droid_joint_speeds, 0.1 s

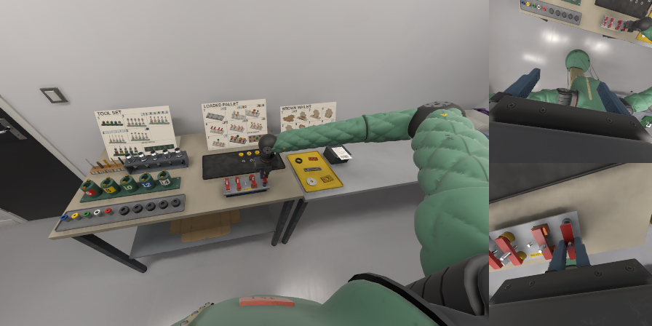R joints 86 49 -111 114 -103 69 -113, 666 -210 89, 0 1 -100, 1 -100 -1, 17. L joints 161 54 -105 112 -35 113 -116, 419 262 870, 0 0 -100, 0 -100 0, 110. Torso joints 829. Base. Head -10 45. Camera 142 -14 741, 69 -12 -71, -17 -98 0

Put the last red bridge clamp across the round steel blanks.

[-0.03, -0.01, -0.01, -0.02, -0.03, -0.02, 0.00, 1.00, 0.00, 0.00, 0.00, 0.00, 0.00, 0.00, 0.00, 0.00, 0.000, 0.000, 0.000, 0.00, 0.00, 0.00]
